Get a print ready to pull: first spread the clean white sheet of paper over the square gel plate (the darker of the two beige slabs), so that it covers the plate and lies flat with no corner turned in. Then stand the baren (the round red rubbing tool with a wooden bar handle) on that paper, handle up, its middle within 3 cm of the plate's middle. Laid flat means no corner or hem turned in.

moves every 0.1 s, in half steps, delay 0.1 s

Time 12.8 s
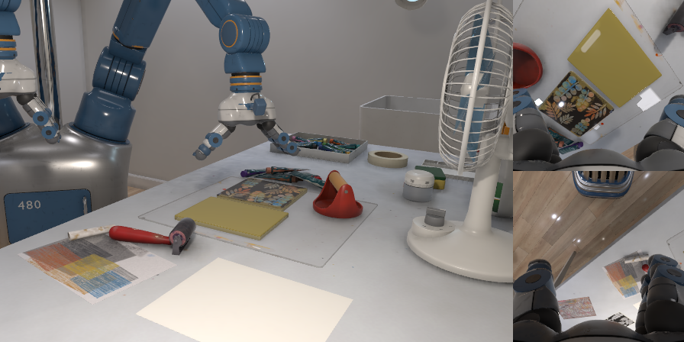C516 R397537427500600500595500532115t500428616i515570617m485570617e339452468 L498550450508599486407503463115t500591601i515412606m485412606e450455507

R468498488 L482504402484494491500
R483500495 L482504402484494491500
R494500500 L479502401484494491500
L481502401484496491500
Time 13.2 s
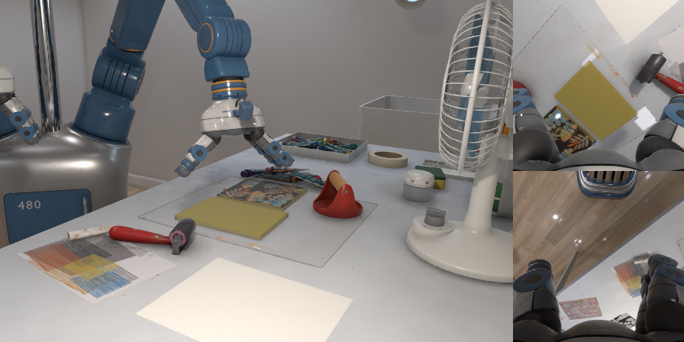C516 R393537426500600500595500532115t500428616i515570617m485570617e336451468 L493550428515596476409504458115t500591601i515412606m485412606e446460496

L482502402484496491500
L482502402484494491500
L482502402486494490500
L480502405487494492500
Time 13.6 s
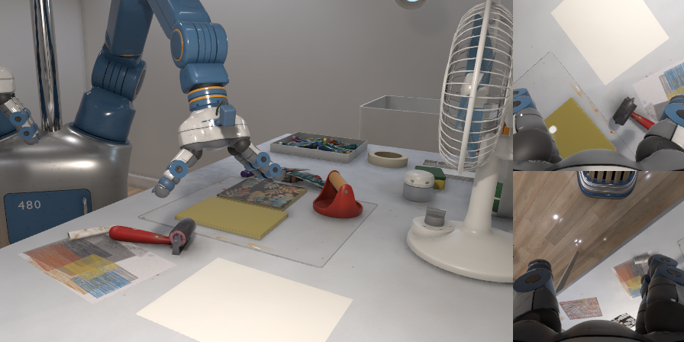C516 R393537426500600500595500532115t500428616i515570617m485570617e336451468 L490551408522592467411505455115t500591601i515412606m485412606e443465487

L483502411485496493500
L485502429487498494500
L491500452492498495500
L496498476
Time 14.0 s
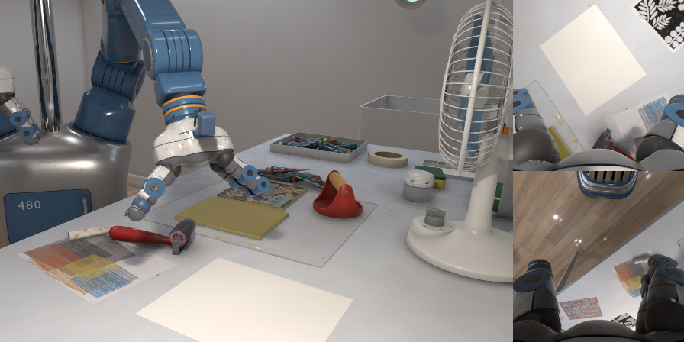C516 R393537426500600500595500532115t500428616i515570617m485570617e336451468 L486552390528587459413505451115t500591601i515412606m485412606e437476476

hold
hold
L501500502
L502504499
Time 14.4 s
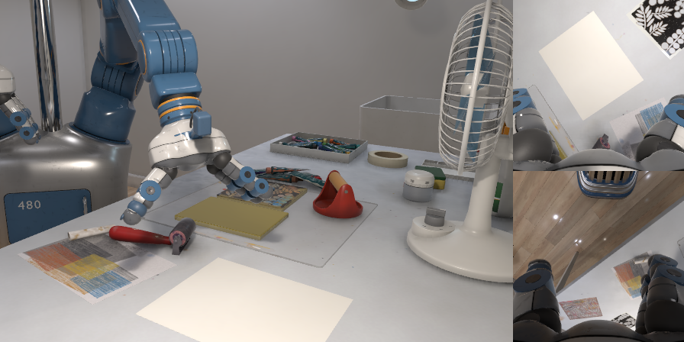C516 R393537426500600500595500532115t500428616i515570617m485570617e336451468 L486552389528587459413505451115t500591601i515412606m485412606e437477475

L511522490497500499500
L521542482
L527558475
L528564471497498499500
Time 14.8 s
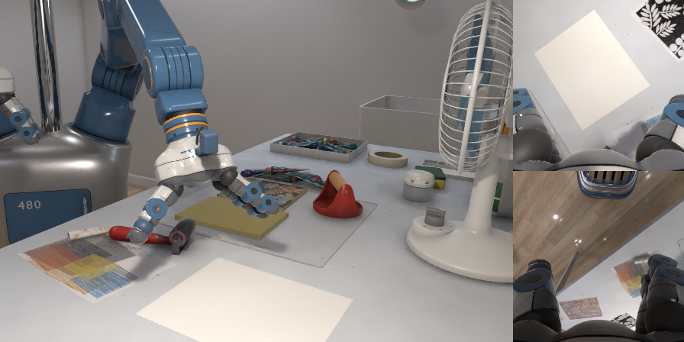C516 R393537426500600500595500532115t500428616i515570617m485570617e336451468 L490560385529586458413505451115t500591601i515412606m485412606e440486471

R500498500 L525560474
L522552477
L518542481
L514532484
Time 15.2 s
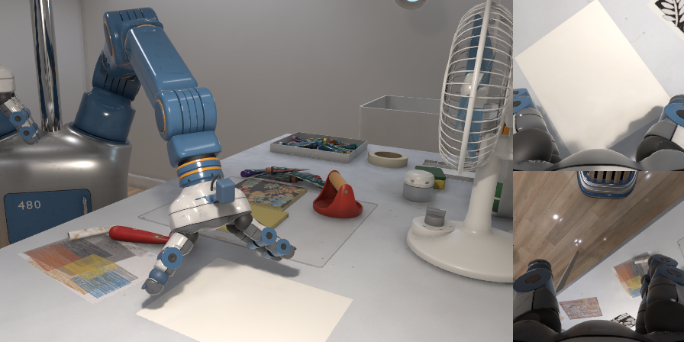C516 R393537426500600500595500532115t500428616i515570617m485570617e336451468 L495572379529586458413505450115t500591601i515412606m485412606e444501467

L510524488
L507520491
L501512504499504498500
L496502518499508498500
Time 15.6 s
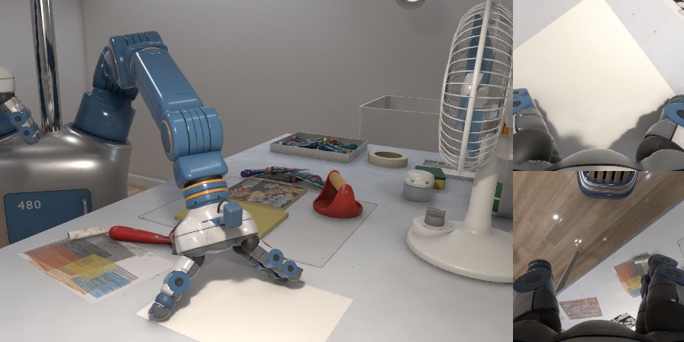C516 R393537426500600500595500532115t500428616i515570617m485570617e336451468 L496577378530585457413506451115t500591601i515412606m485411605e445507467

L494500525500510500500
L494500525500510500500
L494500524500510500500t500501499
L494500524500510500500m500497497
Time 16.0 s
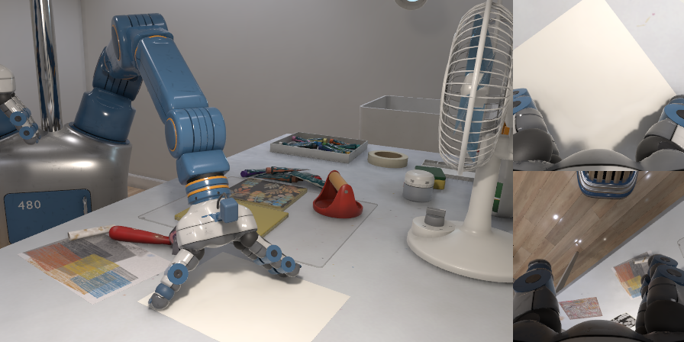C516 R393537426500600500595500532115t500428616i515570617m485570617e336451468 L495577383526585455409506458115t500591600i515412606m485411605e446498469

L496500523500508500500m500497496
L497496520500506500500m499497496
L496474512501502502500m499498497
L496454506501496504500m500498498
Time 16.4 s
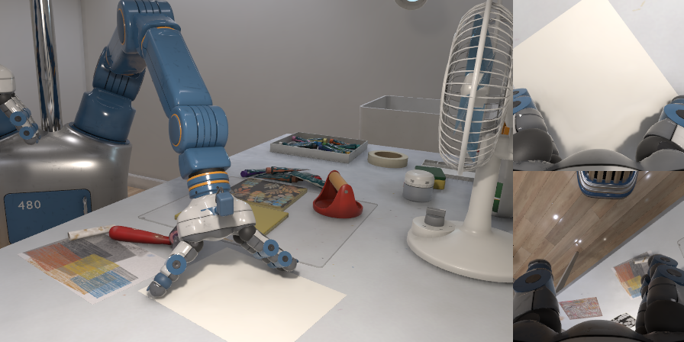C516 R393537426500600500595500532115t500428616i515570617m485570617e336451468 L494575387524585454408505462115t500592600i515412606m485411604e448492472

L492452507506484504500
L487462511509474507500
L484464510510470511500
L485466512512468510500
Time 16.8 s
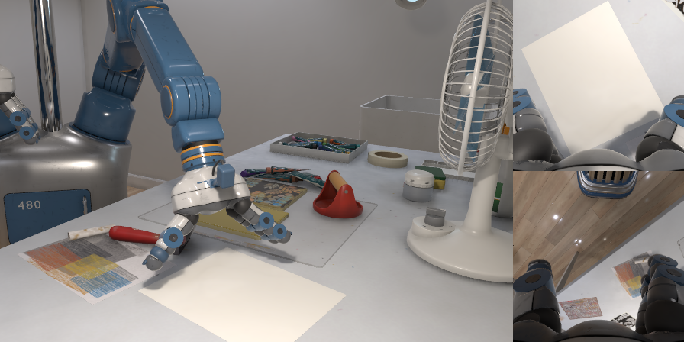C516 R393537426500600500595500532115t500428616i515570617m485570617e336451468 L492565389526589463415503447115t500592600i515412605m485409603e442487472

L486468514512468510500
L485468512512468510500
L485470512512468509500
L487472511512470509500
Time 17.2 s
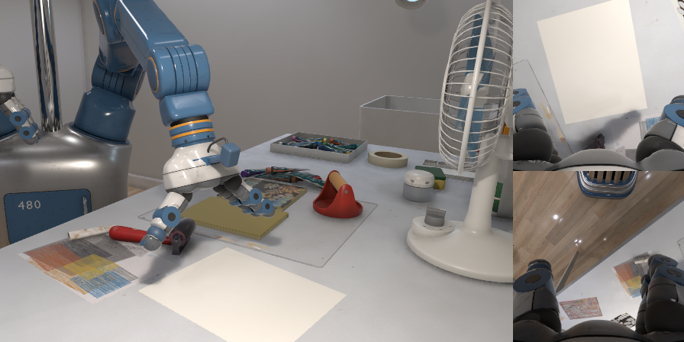C516 R393537426500600500595500532115t500428616i515570617m485570617e336451468 L488558392526594478431502428115t500592600i515412605m485409603e437488469

L489478510509478507500
L493486509506484506500
L498490505
L501496502
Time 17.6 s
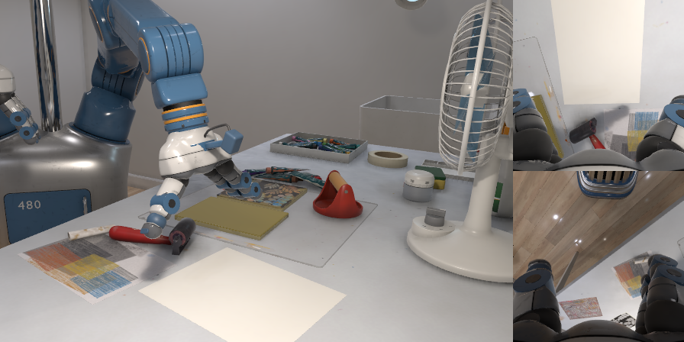C516 R393537426500600500595500532115t500428616i515570617m485570617e336451468 L487555393524596486440503420115t500592600i515412605m485409603e437490469

L500500500500500500500
hold
L500502500
L507522495
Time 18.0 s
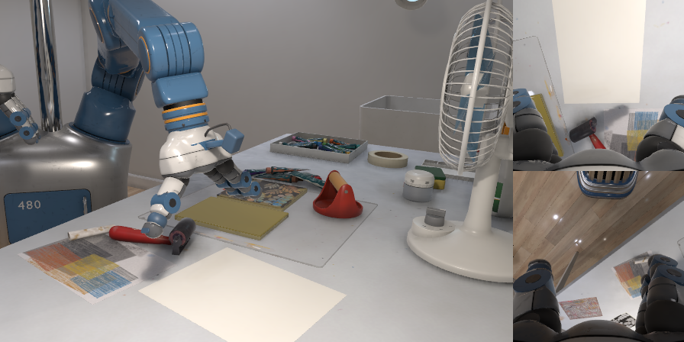C516 R393537426500600500595500532115t500428616i515570617m485570617e336451468 L487555393524596486441503420115t500592600i515412605m485409603e437490468

L512544491499500498500
L515560488499500496500
L517562488499500496500
L516556490
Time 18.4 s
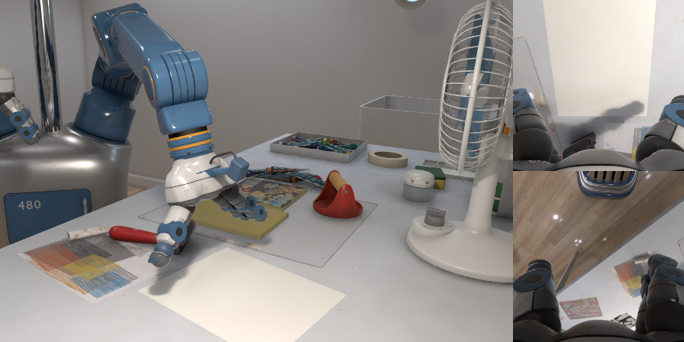C516 R393537426500600500595500532115t500428616i515570617m485570617e336451468 L489565391526596486441504420115t500592600i515412605m485409603e439497467

L514546491499500498500
L510534492
L507526495
L506520498
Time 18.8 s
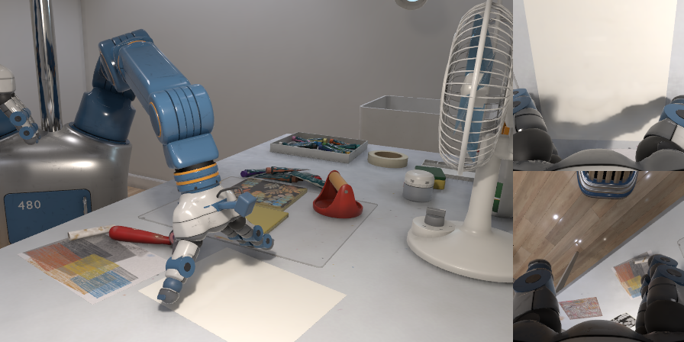C516 R393537426500600500595500532115t500428616i515570617m485570617e336451468 L492576389527595486441505420115t500592600i515412605m485409603e443510465

L504516499
L502510499
hold
Lt500499501
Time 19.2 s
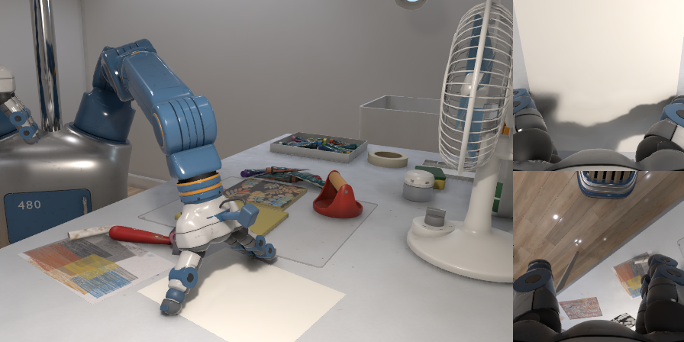C516 R393537426500600500595500532115t500428616i515570617m485570617e336451468 L493578389527595485441504420115t500592599i515412605m485409603e444513465

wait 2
L501504502
L501508502
L501508502501500497500
hold
Lm500501500
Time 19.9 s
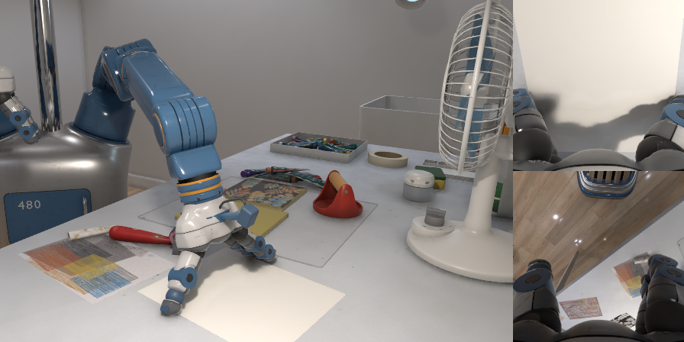C516 R393537426500600500595500532115t500428616i515570617m485570617e336451468 L493578389527595484440503420115t500591600i515412605m485408602e443513465

hold
Lt500498503i500500499m500503503
L501504504t500493507i500506504m500508507
L501498502t500489510i500509507m500511509
L499496503t500488510i500507505
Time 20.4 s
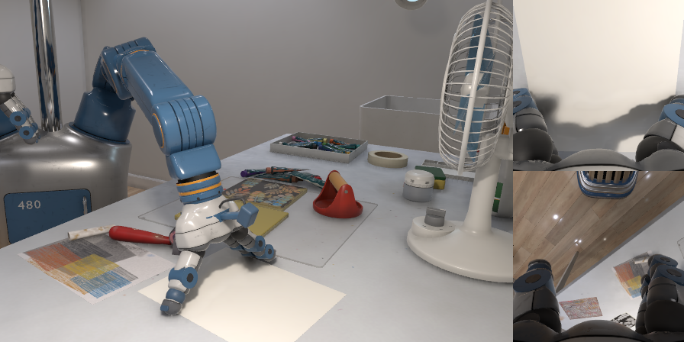C516 R393537426500600500595500532115t500428616i515570617m485570617e336451468 L493577389527595484441504420115t500590602i515415609m485412605e443512465

L499498503t500488509
L499498503502500499500t500488508i500504502
L499498503t500488508i500508504m499491492
L499498504t500489507i500508503
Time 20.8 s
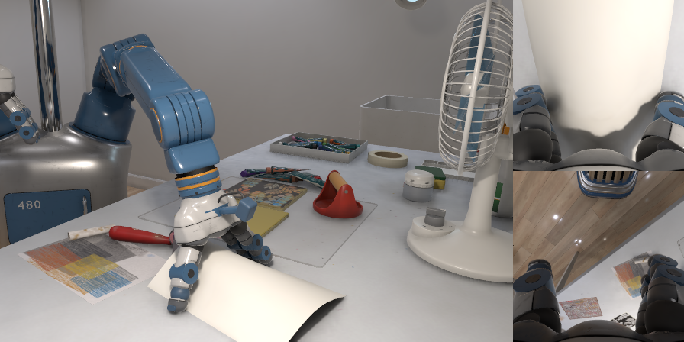C516 R393537426500600500595500532115t500428616i515570617m485570617e336451468 L492576389527595485440504420115t500581609i515424615m486420612e443511465

L499496504t500492505i500512504m499518508
L499498504t500483508i500518504m500530513
Lt500475508i500523503m500536512
Lt500474507i500522500m500530504
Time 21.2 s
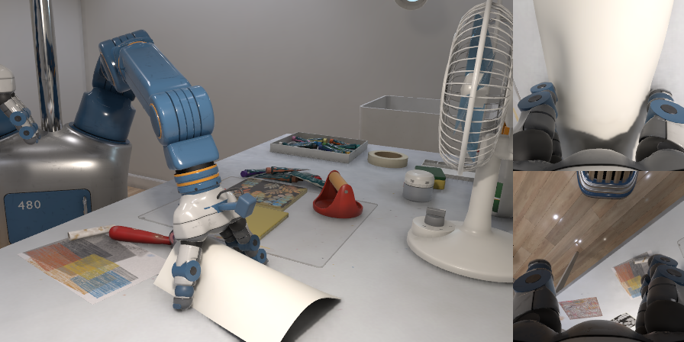C516 R393537426500600500595500532115t500428616i515570617m485570617e336451468 L492574389527595485440504420110t500570616i515442623m485432619e442508465

Lt500481504i500512497m499522500
Lt500490502i500503497m499514499
Lt500497501i500496497m498506498
L501516504t500498499i500500497m498508497
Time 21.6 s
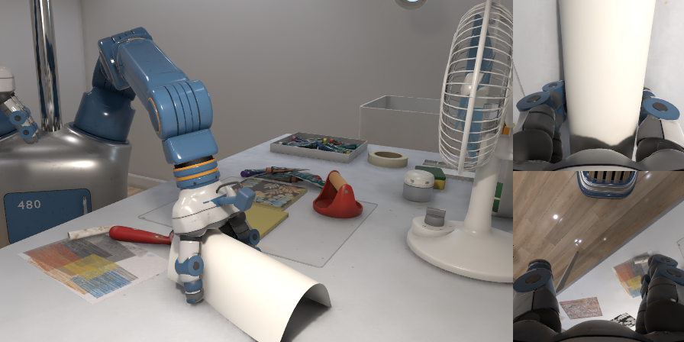C516 R392537426500600500595500532115t500428616i515570617m485570617e336451468 L492573389528595484440504420079t500555621i515458621m487450620e442508465

Lt500497496i500499497m498505497
Lt500499496i500497498m498502498
Lt500500497
Lt500499499i500498500m498501500
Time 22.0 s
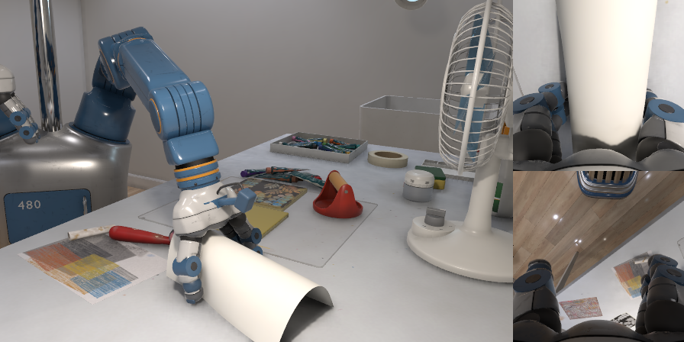C516 R393537426500600500595500532115t500428616i515570617m485570617e336451468 L492573389527595484440504420079t500556618i515456618m486453618e442508465

Lt500499499
L499508503t500491500i500506499m498507500
L499504503t500480499i500514498m498515498
L501500502t500471496i500521495m498522496
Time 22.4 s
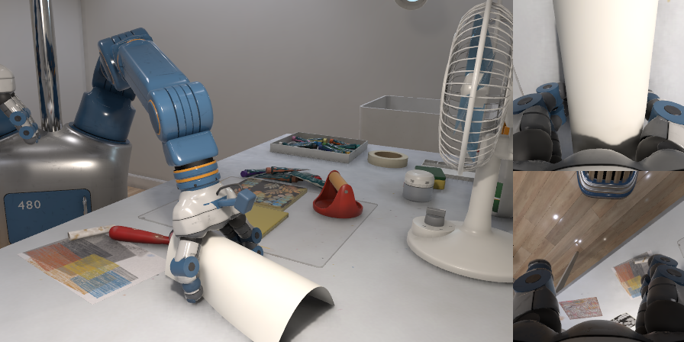C516 R393537426500600500595500532115t500428616i515570617m485570617e336451468 L492573389528595485440504420071t500551617i515459617m486458617e442508465

Lt500472494i500521495m499522495
Lt500475491i500521494m500521494
Lt500486494i500515496m500515496
L498496501t500495499i500509499m500509499
